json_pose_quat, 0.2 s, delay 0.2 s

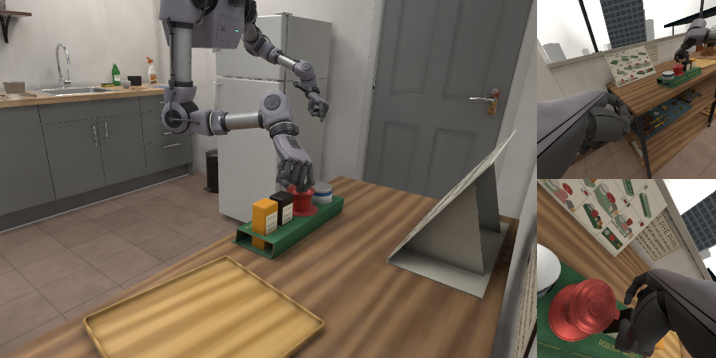R 377 -362 112, -15 -22 -97, 83 -56 0, 12, tips 15 27 108, 23 65 109, 5 44 74, -11 40 66, -27 38 59. L 330 331 167, -13 -43 -89, -80 57 -16, 0, tips 33 -78 95, 26 -111 121, 5 -40 64, -11 -38 59, -27 -36 55. Base. Camera 524 -1168 435, -23 91 -34, 97 26 3
{"right": {"position": [0.377, -0.362, 0.112], "rotation": [0.062, 0.876, 0.465, -0.116], "gripper": 0.012, "thumb": [0.015, 0.027, 0.108], "index": [0.023, 0.065, 0.109], "middle": [0.005, 0.044, 0.074], "ring": [-0.011, 0.040, 0.066], "little": [-0.027, 0.038, 0.059]}, "left": {"position": [0.330, 0.331, 0.167], "rotation": [0.157, 0.429, -0.873, 0.169], "gripper": 0.000, "thumb": [0.033, -0.078, 0.095], "index": [0.026, -0.111, 0.121], "middle": [0.005, -0.040, 0.064], "ring": [-0.011, -0.038, 0.059], "little": [-0.027, -0.036, 0.055]}, "base": [0.000, 0.000, 0.000]}

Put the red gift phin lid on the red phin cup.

{"right": {"position": [0.317, -0.402, 0.157], "rotation": [0.061, 0.875, 0.465, -0.117], "gripper": 0.013, "thumb": [0.016, 0.027, 0.108], "index": [0.022, 0.065, 0.109], "ring": [-0.012, 0.040, 0.065], "little": [-0.027, 0.037, 0.059]}, "left": {"ring": [-0.011, -0.038, 0.058], "little": [-0.027, -0.037, 0.055]}}
